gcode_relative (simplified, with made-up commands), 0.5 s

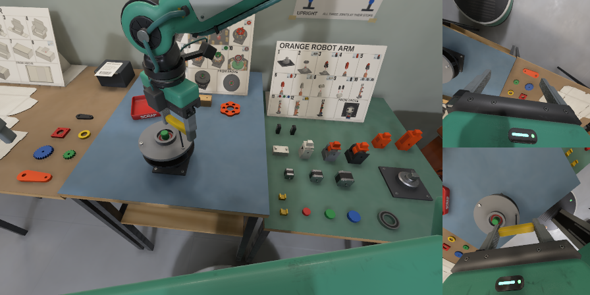R 457 44 184, 2 0 -100, -74 -67 -1, 71. L 420 401 236, 0 0 -100, 0 100 0, 110. Base. Camera 130 -8 492, 63 -9 -77, -14 -99 0

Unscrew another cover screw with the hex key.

T1 G91 G1 X2.6 Y0.6 Z-0.3 A-0.9 B0.4 C63.2 S61.1
